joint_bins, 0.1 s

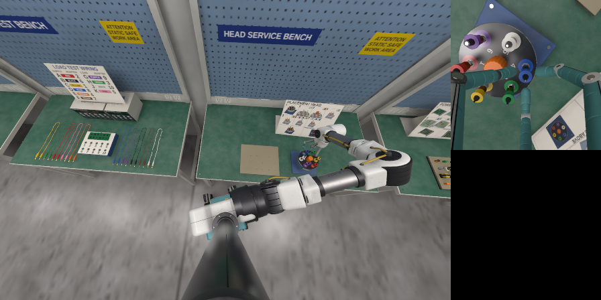R joints 14 113 -59 104 107 -45 8, 246 -708 153, 0 0 -100, 96 -27 0, 32, tips 0 -22 200, 19 11 199, -19 11 200. Torso joints 480. Base. Camera 28 -29 1179, 35 -9 -93, -26 -96 -1

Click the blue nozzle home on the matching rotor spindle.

128 127 128 128 127 129 128 47 128 128 128 128 128 128 128 128 128 128 128 128 128
